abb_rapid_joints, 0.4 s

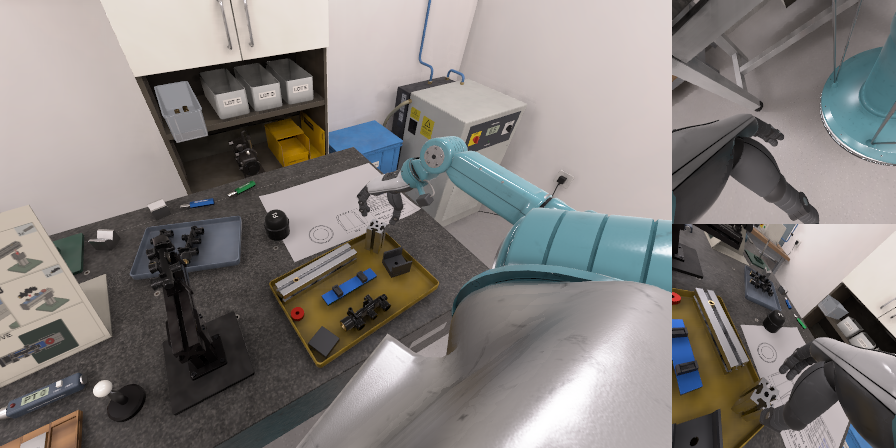R joints -20 55 29 97 74 -61 -26, 369 -528 970, 0 0 -100, 98 22 0, 56, tips 15 11 124, 21 82 125, 4 83 125. L joints -26 30 -32 64 -1 -17 43, 10 324 582, -47 0 -88, -88 0 47, 96, tips 15 12 123, 21 -106 124, 4 -106 125. Torso joints 415. Base. Head -48 45. Camera 91 -61 1474, 47 -53 -71, -74 -67 0
T_ROB_R: MoveAbsJ [-20.1,54.9,28.8,97.5,73.9,-60.6,-25.9], vmax, fine, tool0;
T_ROB_R: g_MoveTo 56.2;
T_ROB_R: Set_thumb [15.2,11.2,124.2];
T_ROB_R: Set_index [21.1,82.3,125.5];
T_ROB_R: Set_middle [4.1,82.5,125.2];
T_ROB_L: MoveAbsJ [-26.3,29.7,-32.2,64.0,-0.7,-16.9,43.3], vmax, fine, tool0;
T_ROB_L: g_MoveTo 96.0;
T_ROB_L: Set_thumb [15.2,12.0,123.1];
T_ROB_L: Set_index [21.2,-105.7,124.2];
T_ROB_L: Set_middle [4.1,-106.2,125.3];
Set_torso [415.0];
Set_base [0.0,0.0,0.0];
Set_head [-48.1,45.0];

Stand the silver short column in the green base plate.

T_ROB_R: MoveAbsJ [-19.4,54.2,26.7,96.1,73.3,-59.2,-27.4], vmax, fine, tool0;
T_ROB_R: Set_thumb [15.3,10.8,124.3];
T_ROB_R: Set_index [21.1,81.9,125.5];
T_ROB_R: Set_middle [4.1,83.2,125.3];
T_ROB_L: MoveAbsJ [-26.4,29.6,-32.0,64.1,-1.0,-16.9,43.4], vmax, fine, tool0;
Set_head [-48.2,45.1];
